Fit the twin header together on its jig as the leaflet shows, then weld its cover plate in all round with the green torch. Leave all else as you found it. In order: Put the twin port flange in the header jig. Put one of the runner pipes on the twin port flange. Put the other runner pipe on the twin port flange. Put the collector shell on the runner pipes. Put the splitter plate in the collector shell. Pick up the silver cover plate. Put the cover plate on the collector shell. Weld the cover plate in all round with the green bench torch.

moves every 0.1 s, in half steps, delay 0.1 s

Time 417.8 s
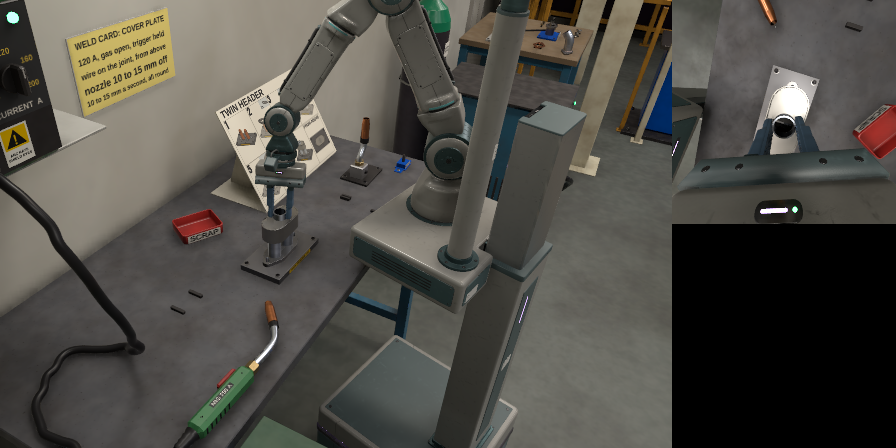C535 R477692528498598479401501510031e530564549

R497504494
R499504492
R503504494
R505504494
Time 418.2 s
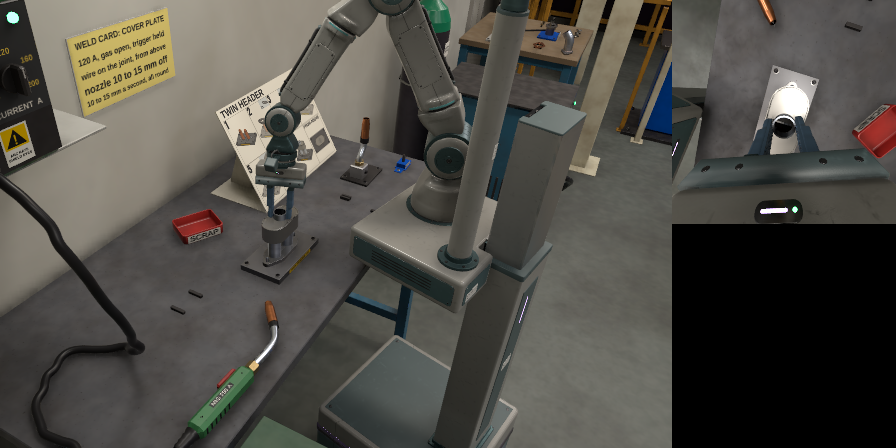C535 R477692528498598479401500511031e530564549

R506504497500498500500
R508504499
R508504503
R508504505
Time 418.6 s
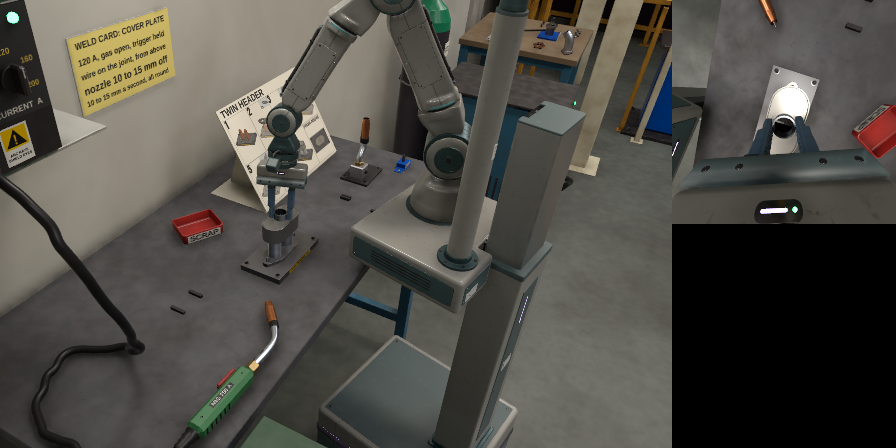C535 R478692528497598480401499510031e531563549

R505504509
R501504508
R499504508
R497504506
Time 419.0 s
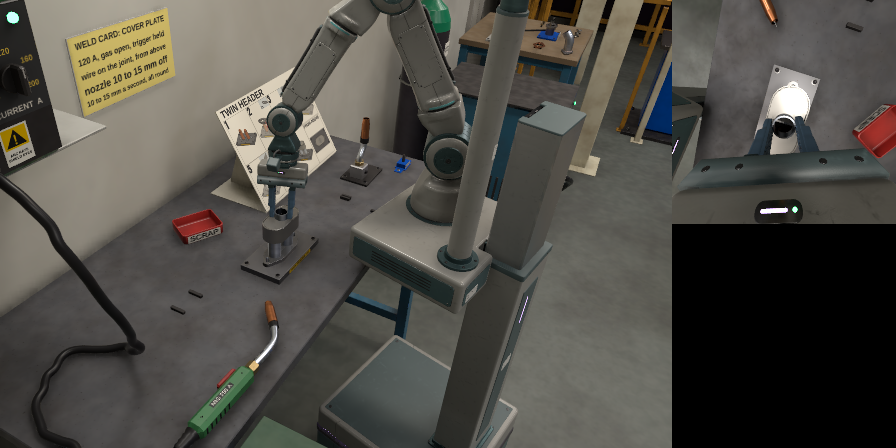C535 R478692528498598479400500510031e531564549

R498506502
R498506500
R498506498
hold
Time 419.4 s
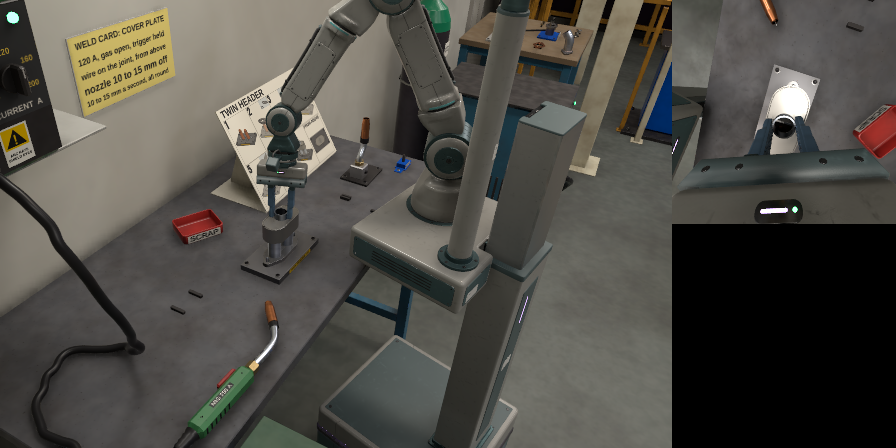C535 R478692528498598479400500510031e531564549

hold
R498500500500500500500
hold
R500500500
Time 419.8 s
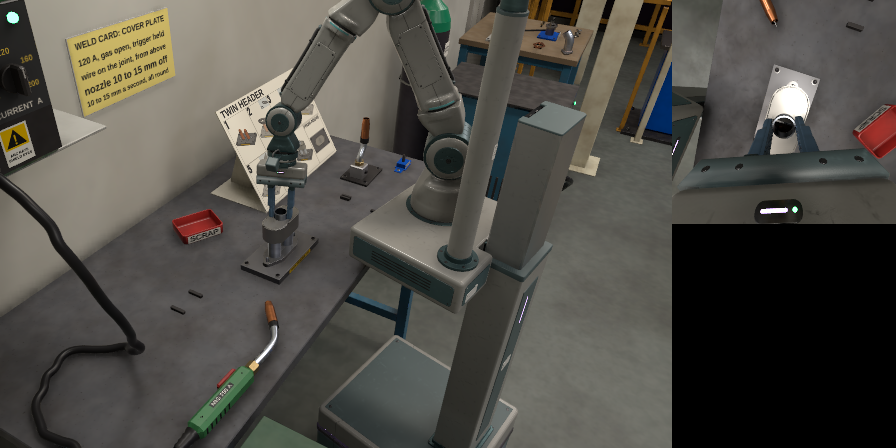C535 R477692528498598479400500510031e531564549

hold
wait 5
R500500500500500500513
hold
hold
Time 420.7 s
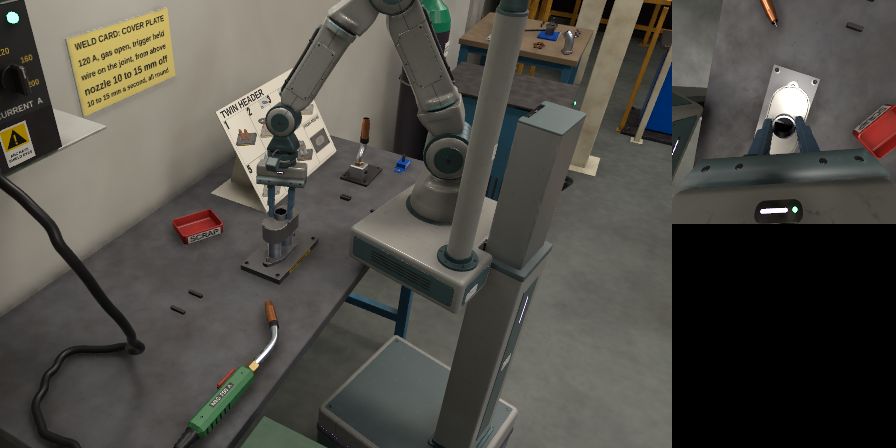C535 R477692528498598479400500510044e531564549

hold
R498492498
R499476492500502502500
R497466468496504504500
R493470429489508505500
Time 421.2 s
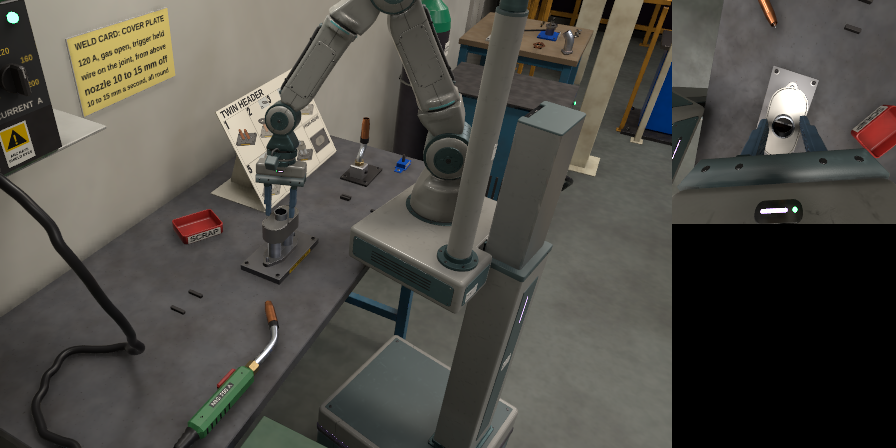C535 R477690527497598479401499510044e533563548

R486482402483512508500
R483496392481512508500
R485508392481512508500
R485520392481512508500
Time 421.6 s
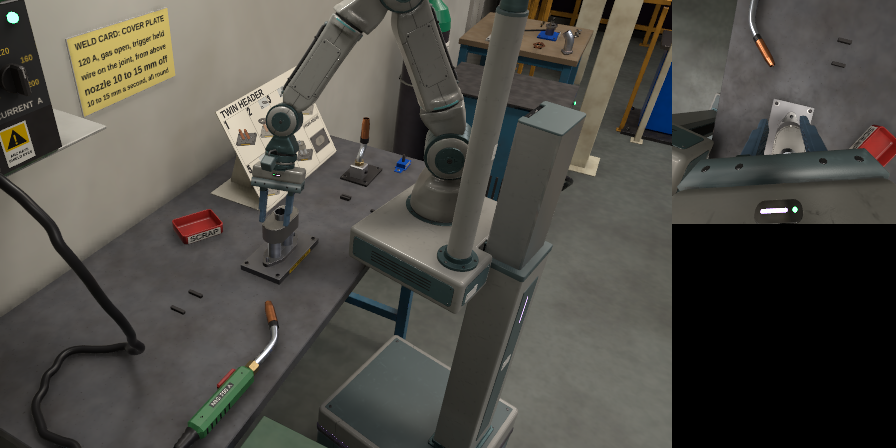C535 R475686510491595470402496518044e534562545

R485526392479512508526
R485526392479512508500
R485526394479512508500
R487528392479512508500
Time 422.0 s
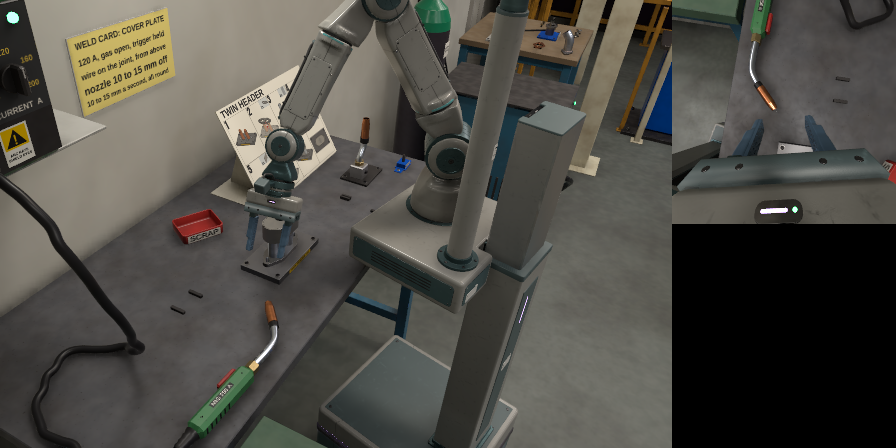C535 R471690487483589459404494527070e524567544

R485528394479512508500
R485526394479512506500
R485524394479512506500
R485524394479510506500e420590498
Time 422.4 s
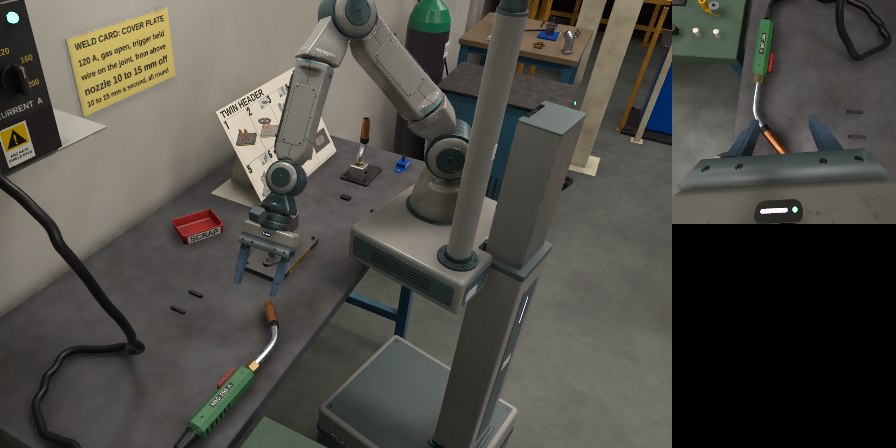C535 R469696465475582448407494536070e508579545

R483526396477510508500e425596490
R485526394477510506500e430602481
R485526394477510506500
R485524396479510506500
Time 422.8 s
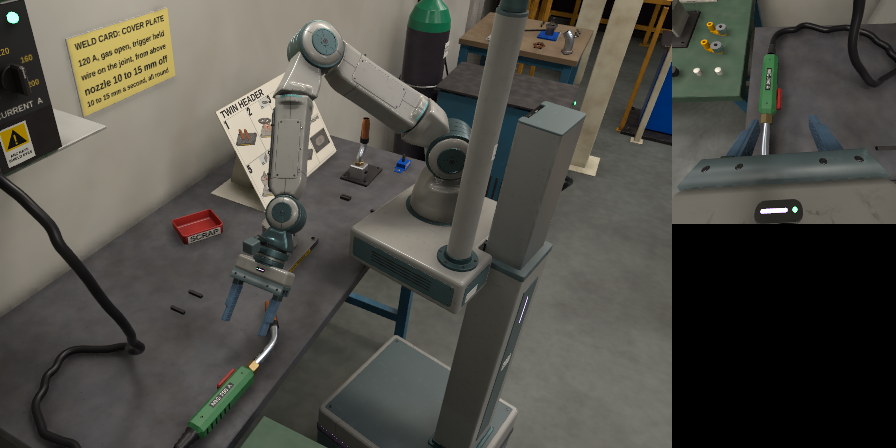C535 R465701443468572439410496543070e493598542

R487522410481508504500
R491516433483506504500
R494512459490504503500
R496506483
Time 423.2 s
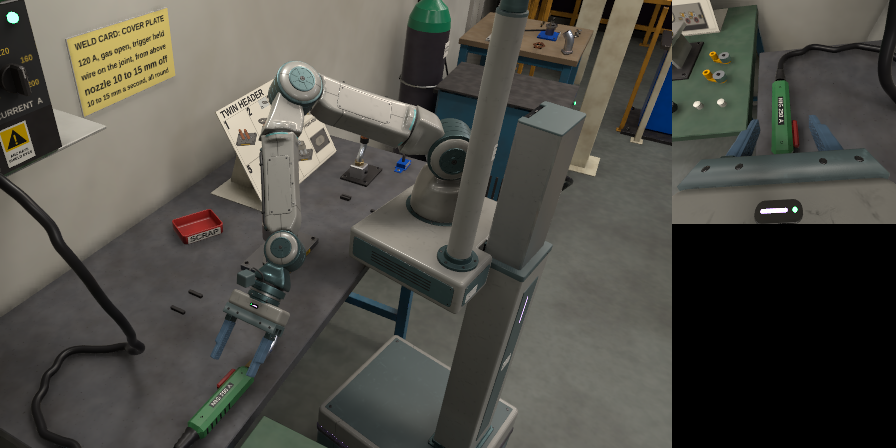C535 R463706424462563432413500548070e484617535

R498504496
hold
hold
hold
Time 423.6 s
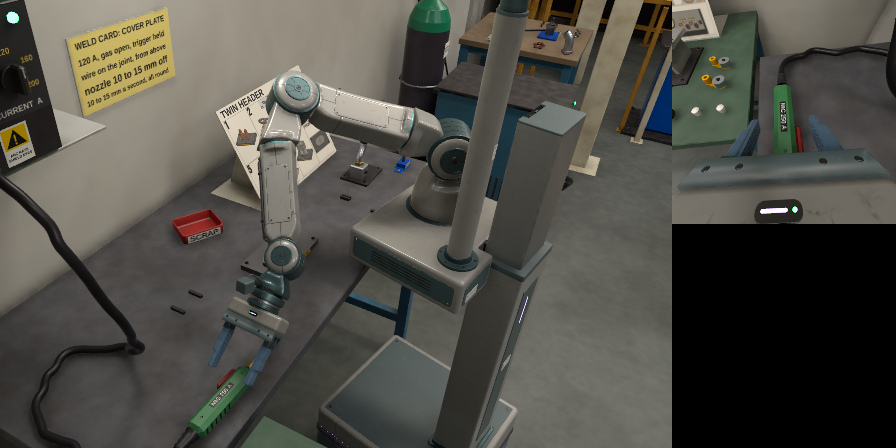C535 R462707422461562432413500549070e483620534

hold
R500518500
R500536502498500500500
R498548502
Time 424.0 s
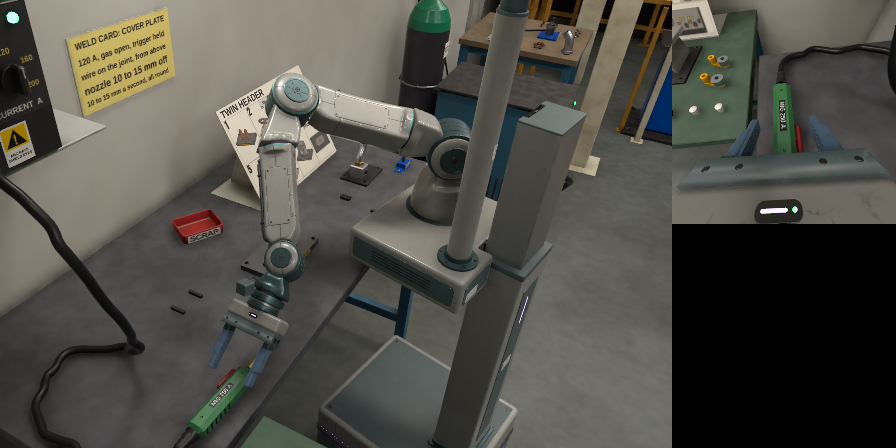C535 R462710422461562432413500549070e483621534

R498546502
R500538500
R500526500
R500514502
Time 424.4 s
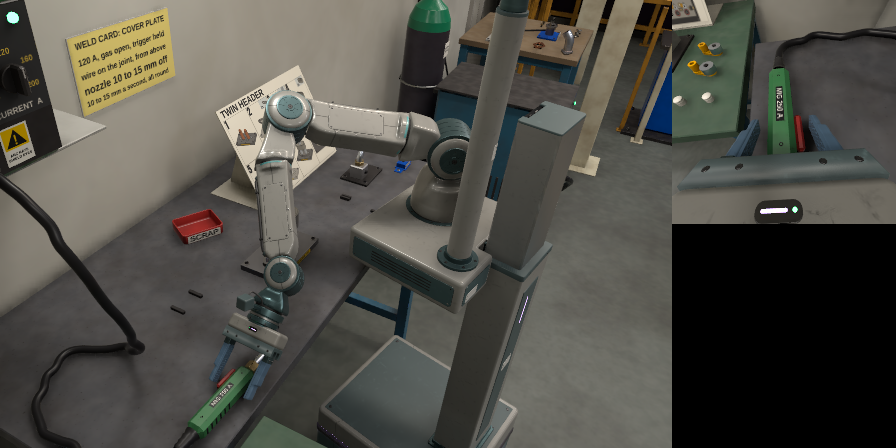C535 R462718422461561431413500549070e481631534

R500508502
R500504500
hold
hold
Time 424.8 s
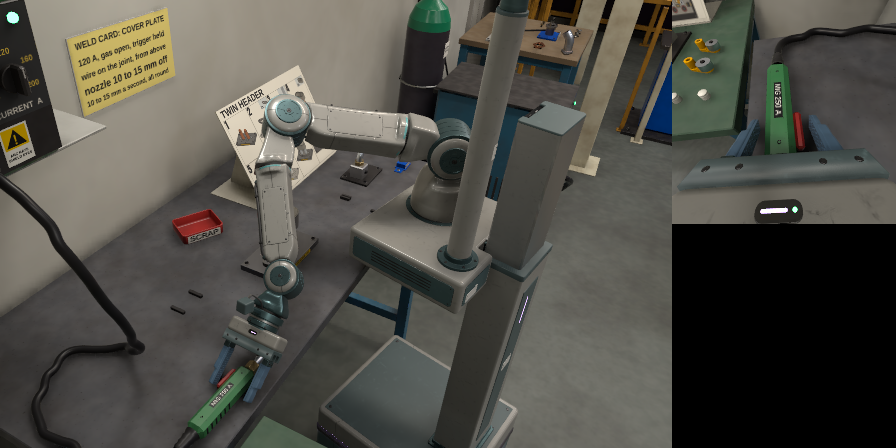C535 R462720422461561431413500549070e480633535

R502500500500500500460
R502500500500500500460
R502502500500500500460
R500502500500500500460
R500502500500500500490
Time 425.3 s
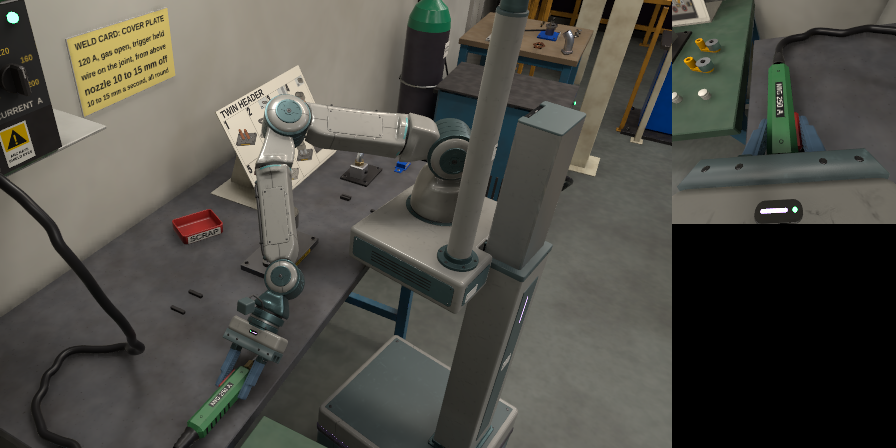C535 R462720422461561431413500549041e480633534

R500502500500500500490
R500502500500500500490
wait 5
R502484500495498489500
R502466502488496481500
R504444504485492474500
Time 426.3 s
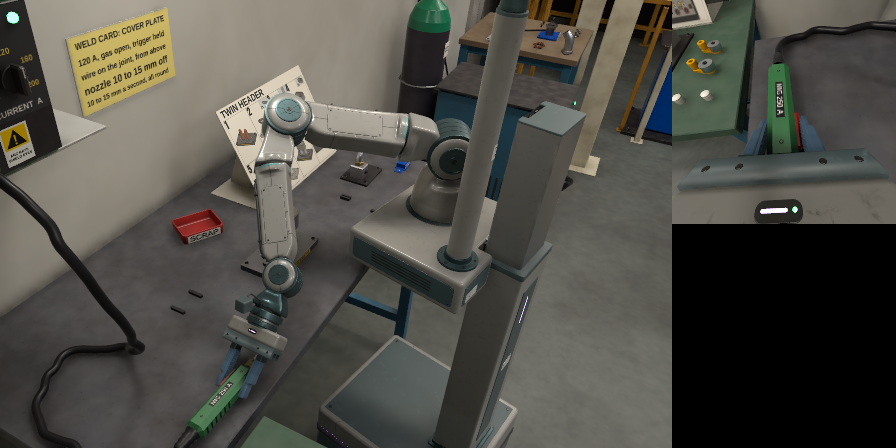C535 R462719422465562430413505549041e480633535

R505432507483490470500
R507430507481488468500
R507434509481488468500
R507442511481488470500
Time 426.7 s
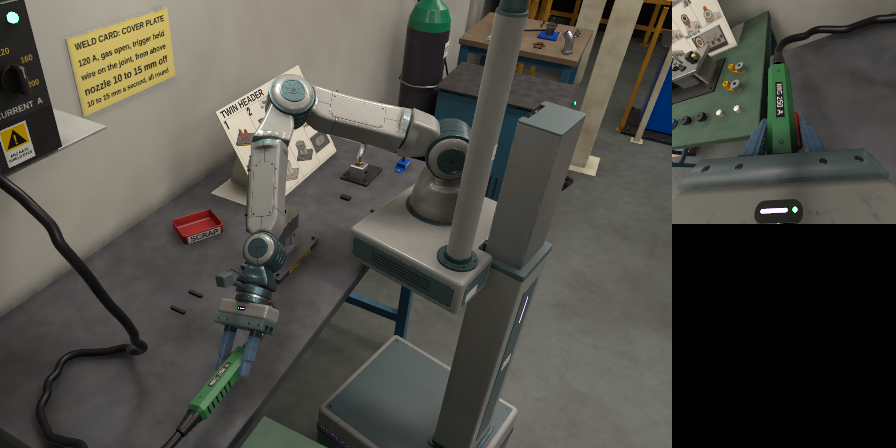C535 R463707424483559421414530541041e482625543

R507444511481486470500
R509448513481484468500
R508448517481484468500
R510448519483482468500
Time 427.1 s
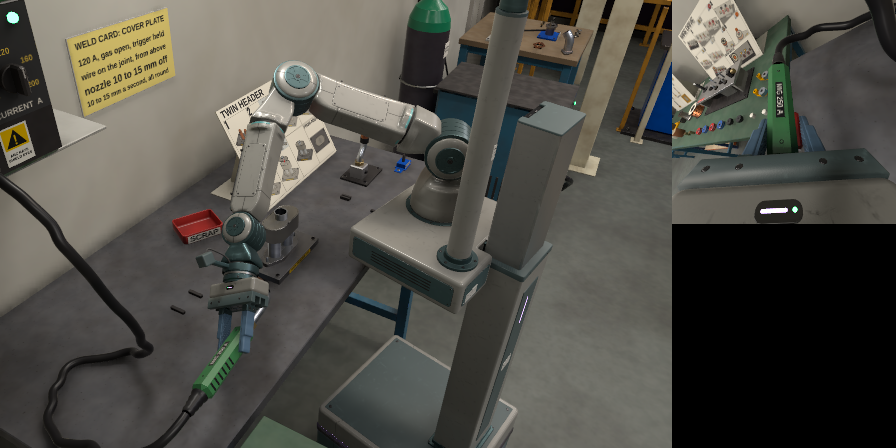C535 R464696426503551414420553529041e483619548

R512446521483482468500e502498518
R512444523485480470500
R513444528485478470500
R513444529485476470500
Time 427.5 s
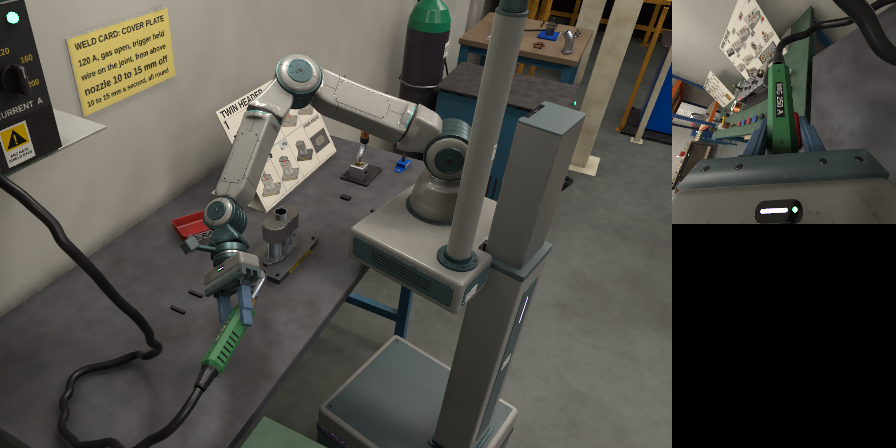C535 R466685431523540412431571514041e485616551

R515444530485476468500
R517444534487474469500
R516442538487474471500
R518440544485472470500
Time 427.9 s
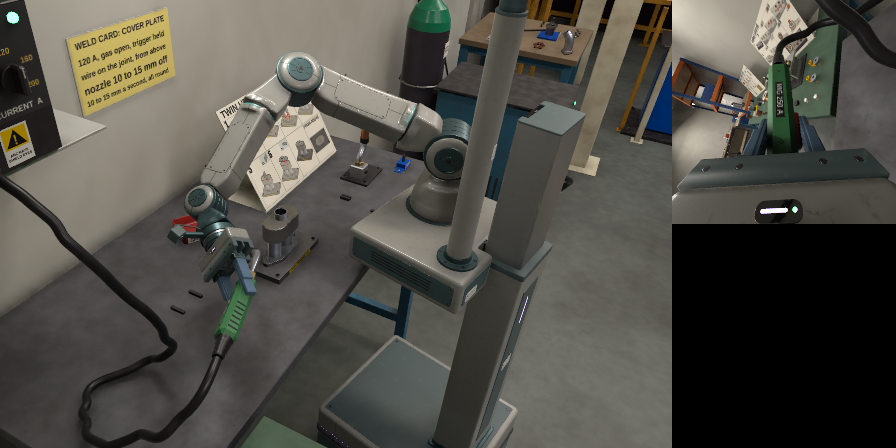C535 R469675438545527415446584499041e485615552

R519438548485472470500
R519438550485472470500
R519438548483474470500
R519444546481478472500
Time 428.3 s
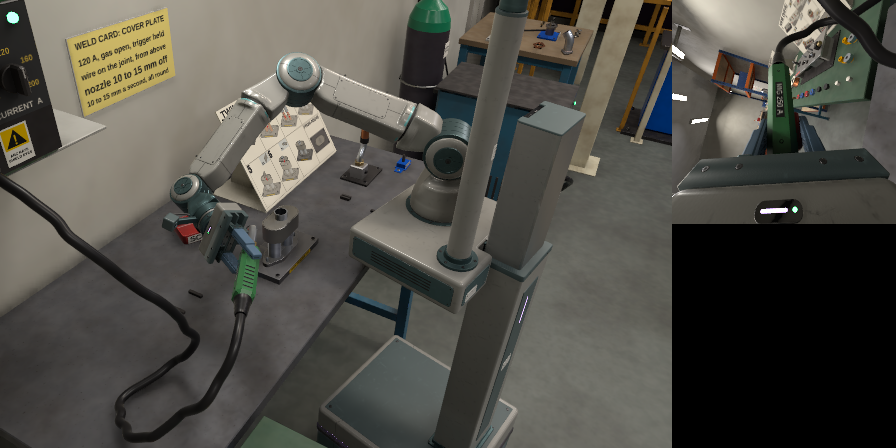C535 R472663448562510423465592484041e485617554

R517450546481482474500e492534523
R515452546483484474500
R515452546483486474500
R515454546481488474500
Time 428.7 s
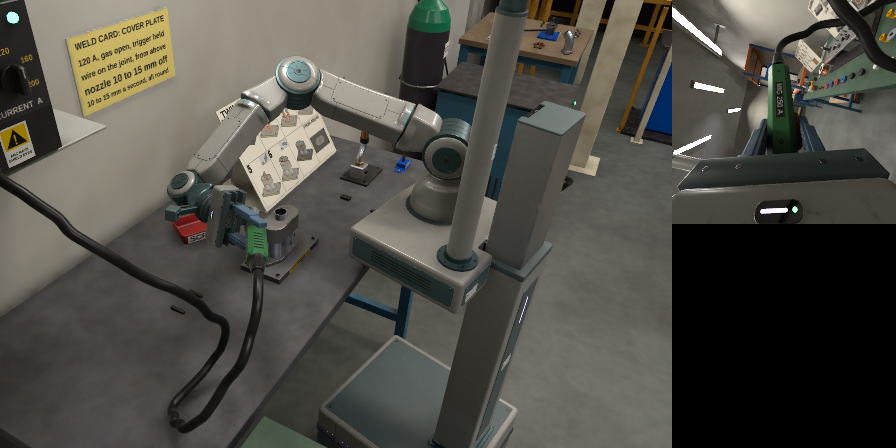C535 R475653458571492430484595473041e484620559

R515456546480488476500
R512460543482490478500
R510466537482492480500
R506480523485496486500
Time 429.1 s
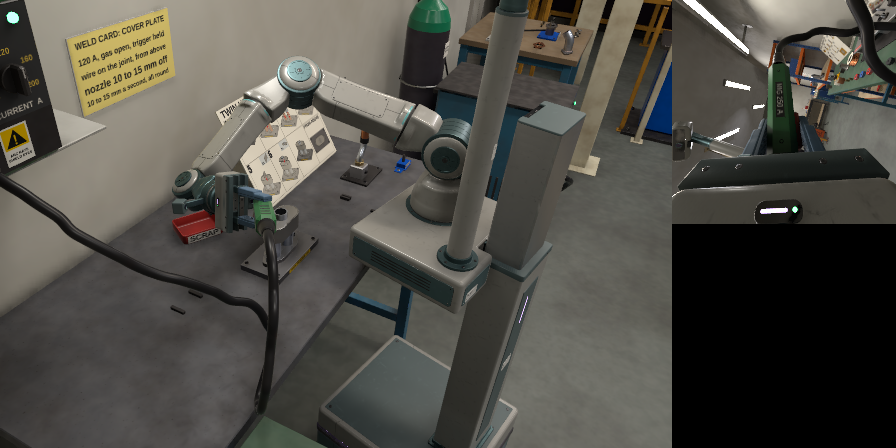C535 R477646466573475436501593464041e485623565

R503494510
R502500504
R502500504490500497500
hold
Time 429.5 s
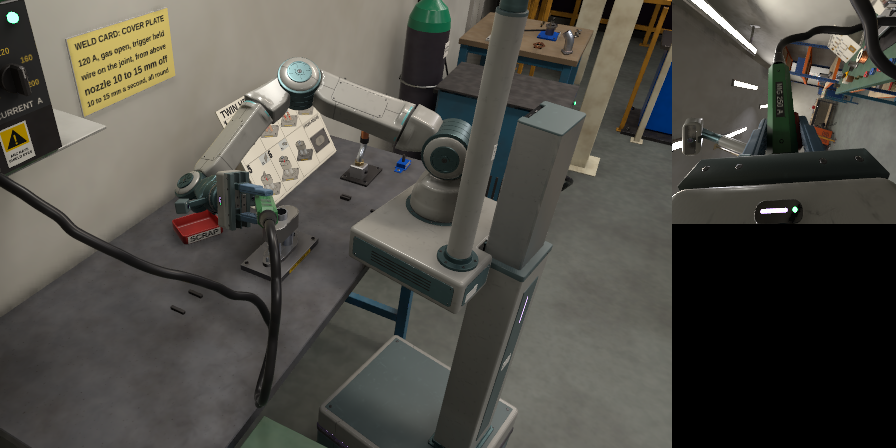C535 R477645469572471437504592462041e485624567

R502496502488498497500
hold
hold
R502494502490500497500
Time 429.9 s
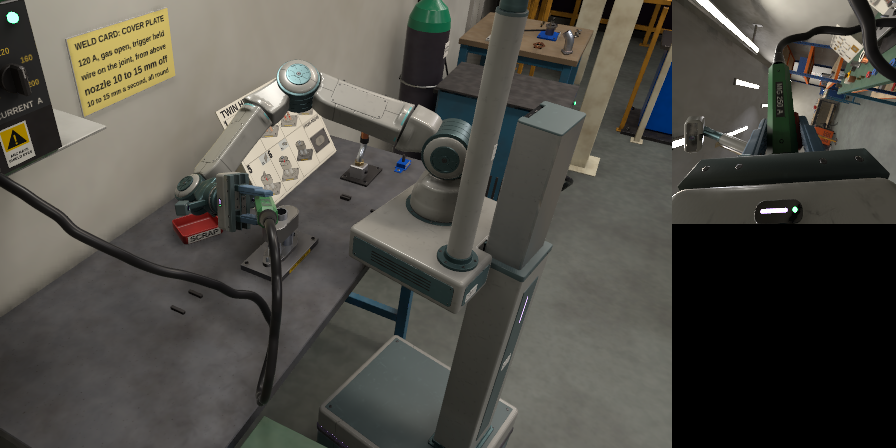C535 R477646469572469438505592460041e485625567

hold
R502494502490500497500
hold
hold
hold
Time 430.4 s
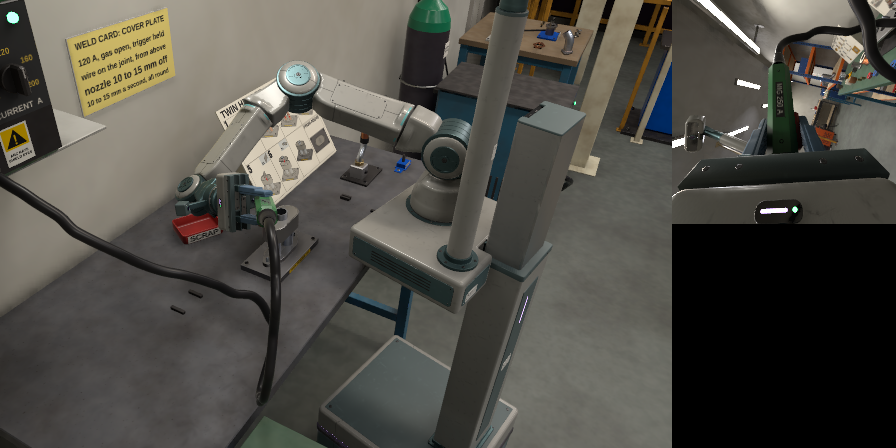C535 R477646469572469438505591459041e485626567

hold
R504492502
R504490504
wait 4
R504500504
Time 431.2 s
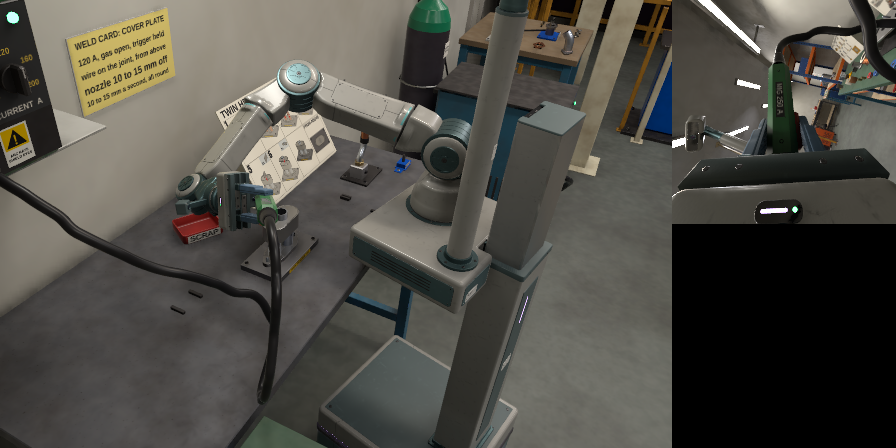C535 R477645469572469438505591460041e485625567

R505508507490500499500
R505510509
R505508509
R505504509
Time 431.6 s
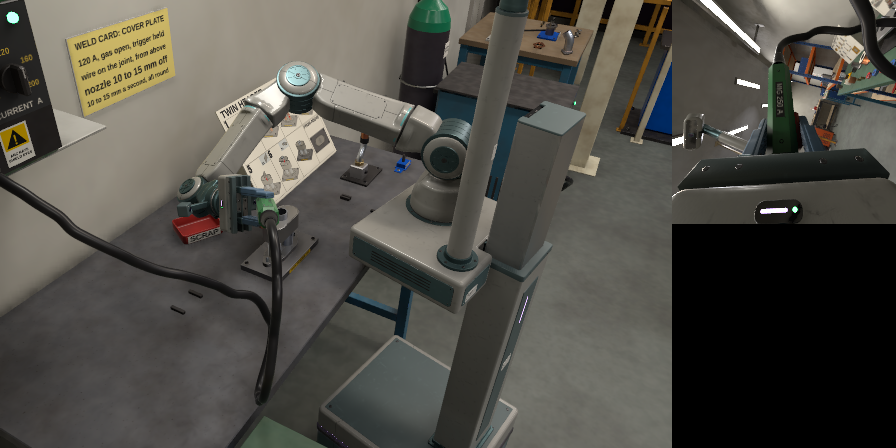C535 R478648470572468438505591459041e485627568

R504500504
R502498502
hold
hold
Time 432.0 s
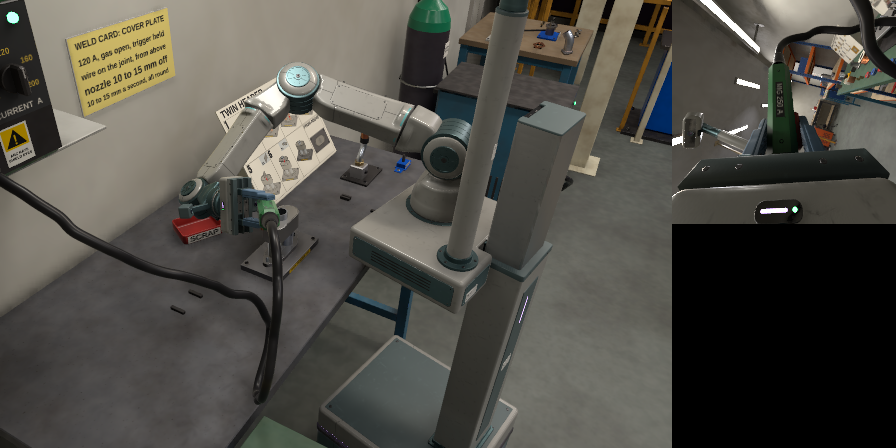C535 R478649471572468438504591459041e485627569

R504494502
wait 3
R509494509492498499500
R514492516e508496517
R515492512e507498515
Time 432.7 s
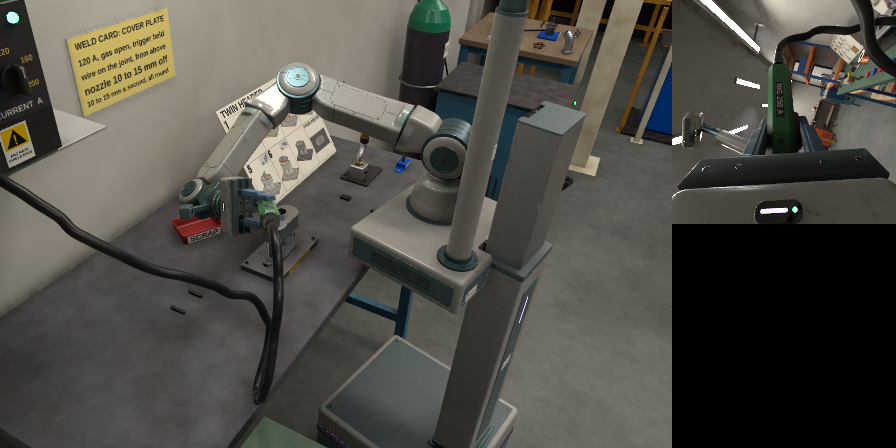C535 R479650472572469438504591459041e485627569

Re503502508
R504494498e502506504
R504494496e502506504
R506494499e501508506
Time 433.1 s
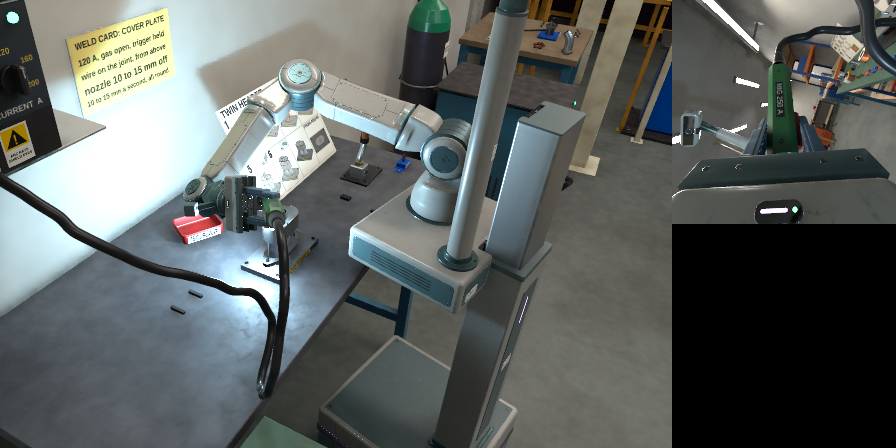C535 R480649473572469438504591459041e486626570

R506494499e501508506
R506496499e502506504
R506494499e501504506
R506494499494500499500e501506506
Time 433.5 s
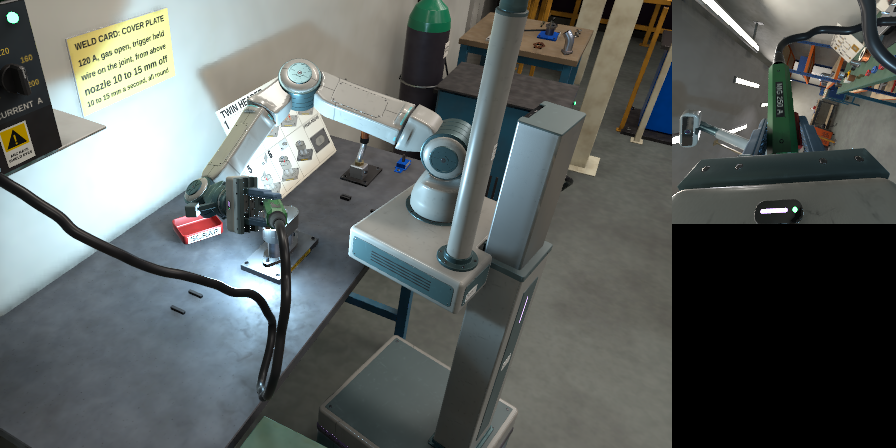C535 R481649472572469438504591459041e486626570

R506494499e503506510
R508494501e501506506
R508494501e500506502
R506494499e500510504
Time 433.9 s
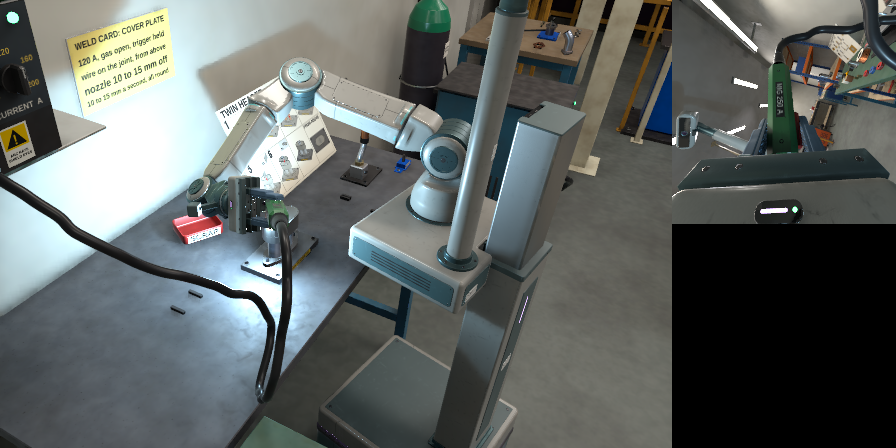C535 R482649472572470437503591459041e486625571

R506494499e500510504
R508494501e501506506
Re501504506
R508494501e501506506
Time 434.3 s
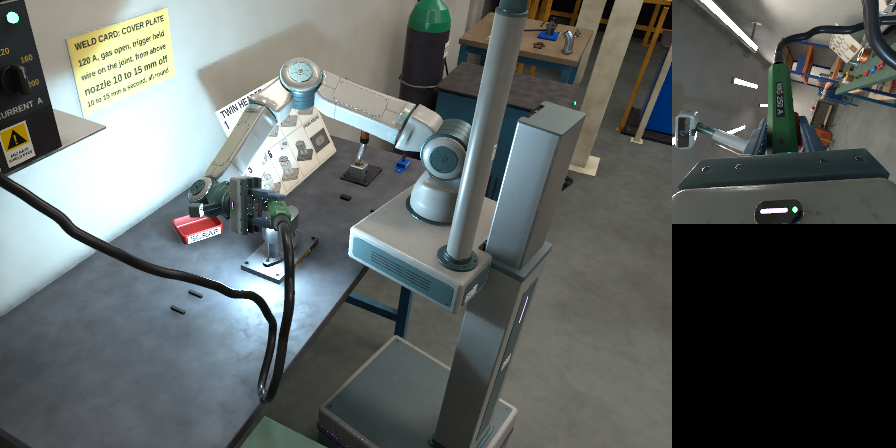C535 R483649471572470437503591459041e486625571

R506494501e501506508
R508494501e501506506
R508492501492500497500e501508508
R508494501e501508508
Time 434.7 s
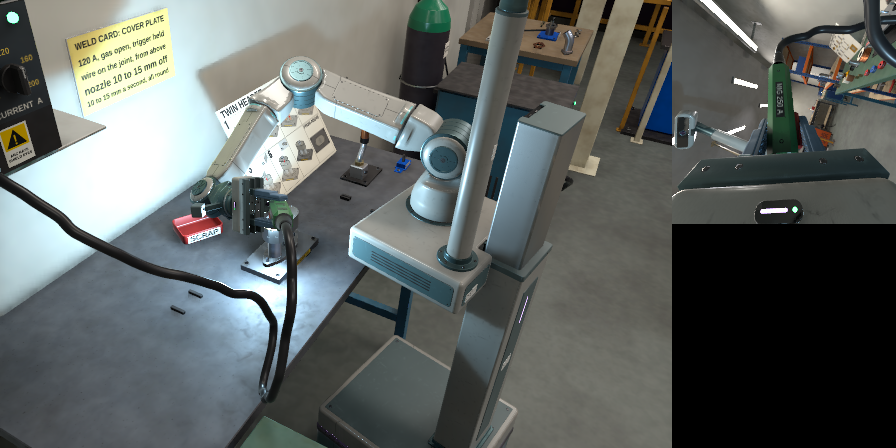C535 R484649471572470437503591459041e486625571

R506494503e501506506
R506494503e501504506
R508494503492498499500e501508508
R508494503e501506508
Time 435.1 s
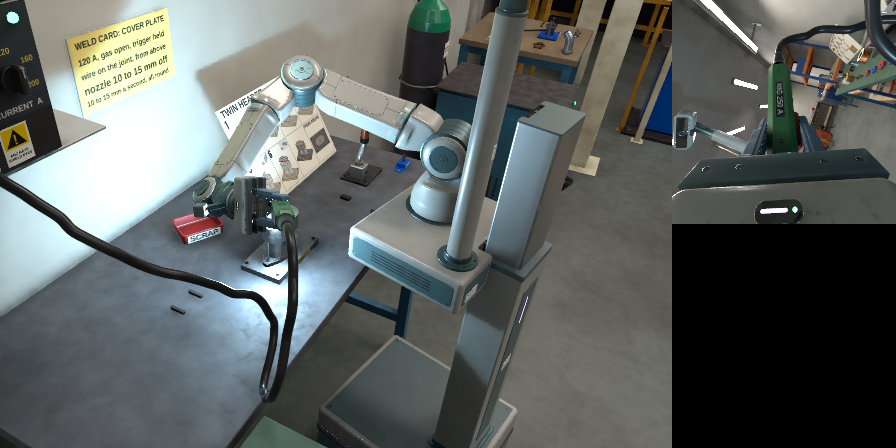C535 R485649471571470437503591459041e487624572

R506494503e503504508
R506494503e501506506
R508494503e503506510
R508494503492500497500e503504510
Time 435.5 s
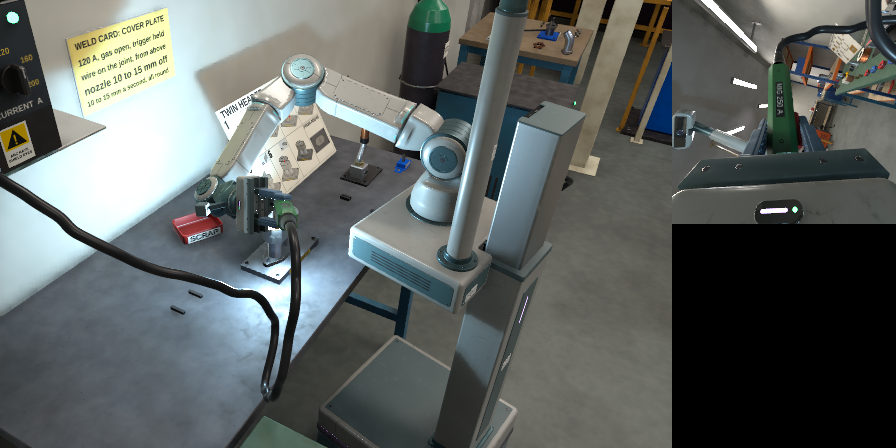C535 R486649472571470437502591459041e487624573

R506494503e501504508
R506494505e501508508
R506494505e501508508
R508494505e501508508
